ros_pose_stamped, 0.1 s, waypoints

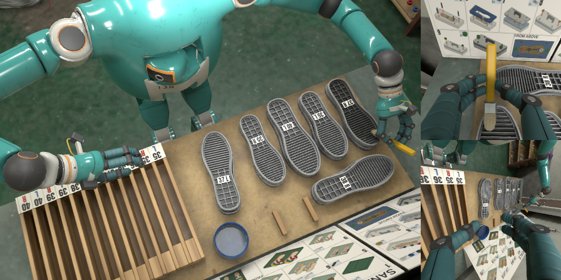R 397 -204 307, 1 71 -70, -1 70 71, 36, tips 0 -27 146, 12 26 147, -12 26 147. L 552 502 114, 72 -1 -70, -2 -100 0, 10, tips 0 13 145, 12 -14 146, -12 -13 145. Base. Camera 718 -125 1118, -35 13 -93, 39 92 -2
right_pose: {position: {x: 0.3966, y: -0.2036, z: 0.3075}, orientation: {x: -0.003, y: 0.923, z: 0.385, w: 0.005}}
right_gripper: {position: 0.0362}
right_thumb: {thumb_x: 0.0000, thumb_y: -0.0273, thumb_z: 0.1458}
right_index: {index_x: 0.0115, index_y: 0.0260, index_z: 0.1468}
right_middle: {middle_x: -0.0115, middle_y: 0.0260, middle_z: 0.1468}
left_pose: {position: {x: 0.5520, y: 0.5017, z: 0.1144}, orientation: {x: 0.921, y: -0.006, z: 0.390, w: 0.005}}
left_gripper: {position: 0.0099}
left_thumb: {thumb_x: 0.0000, thumb_y: 0.0135, thumb_z: 0.1454}
left_index: {index_x: 0.0115, index_y: -0.0139, index_z: 0.1461}
left_middle: {middle_x: -0.0115, middle_y: -0.0131, middle_z: 0.1454}
base: {forward: 0.0000, left: 0.0000, turn_left: 0.000}

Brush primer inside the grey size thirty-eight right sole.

right_pose: {position: {x: 0.3965, y: -0.2037, z: 0.3069}, orientation: {x: -0.002, y: 0.923, z: 0.385, w: 0.004}}
right_gripper: {position: 0.0358}
right_index: {index_x: 0.0115, index_y: 0.0257, index_z: 0.1470}
right_middle: {middle_x: -0.0115, middle_y: 0.0257, middle_z: 0.1470}
left_pose: {position: {x: 0.5689, y: 0.4915, z: 0.1139}, orientation: {x: 0.923, y: -0.004, z: 0.386, w: 0.003}}
left_gripper: {position: 0.0000}
left_thumb: {thumb_x: 0.0000, thumb_y: -0.0084, thumb_z: 0.1348}
left_index: {index_x: 0.0115, index_y: 0.0050, index_z: 0.1373}
left_middle: {middle_x: -0.0115, middle_y: 0.0036, middle_z: 0.1384}
base: {forward: 0.0002, left: -0.0002, turn_left: 0.000}
